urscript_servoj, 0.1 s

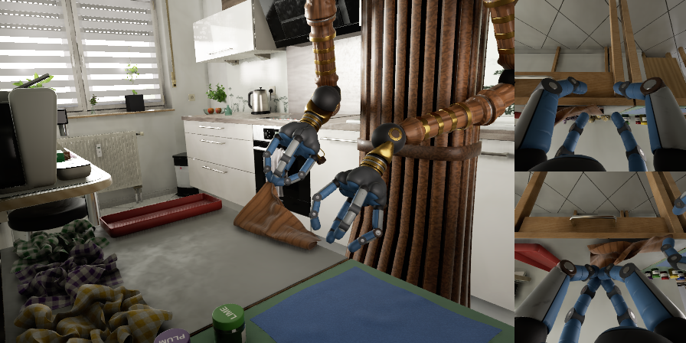R joints -35 -32 -7 128 -36 -62 2, 431 -77 871, 71 0 -71, 50 71 50, 8, tips 0 -15 176, 7 -2 173, 0 13 174, -10 1 174. L joints -11 -37 -14 115 -35 -39 -7, 413 115 769, 71 -1 -71, -50 71 -50, 74, tips 0 47 179, 46 0 179, 0 -47 179, -46 0 179. Torso joints 494. Base. Camera 1007 630 1100, -58 -79 -22, -80 60 -5
servoj([-0.6136, -0.5623, -0.1229, 2.2304, -0.6200, -1.0861, 0.0413]) # right
rq_move(245) # right
set_thumb([0.000, -0.015, 0.176]) # right
set_index([0.007, -0.002, 0.173]) # right
set_middle([0.000, 0.013, 0.174]) # right
set_ring([-0.010, 0.001, 0.174]) # right
servoj([-0.1918, -0.6488, -0.2375, 2.0085, -0.6083, -0.6785, -0.1206]) # left
rq_move(158) # left
set_thumb([0.000, 0.047, 0.179]) # left
set_index([0.046, 0.000, 0.179]) # left
set_middle([0.000, -0.047, 0.179]) # left
set_ring([-0.046, 0.000, 0.179]) # left
set_torso([0.494])
set_base([0.000, 0.000, 0.0000])

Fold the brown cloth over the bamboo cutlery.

rq_move(255) # right
set_thumb([0.000, -0.010, 0.172]) # right
set_index([0.001, 0.000, 0.169]) # right
set_middle([0.000, 0.003, 0.169]) # right
set_ring([-0.001, 0.000, 0.169]) # right
servoj([-0.1780, -0.6335, -0.2646, 1.9992, -0.6344, -0.6927, -0.1096]) # left
rq_move(141) # left
set_thumb([0.000, 0.053, 0.179]) # left
set_index([0.054, 0.000, 0.179]) # left
set_middle([0.000, -0.053, 0.179]) # left
set_ring([-0.054, 0.000, 0.179]) # left
set_base([0.000, 0.000, -0.0004])
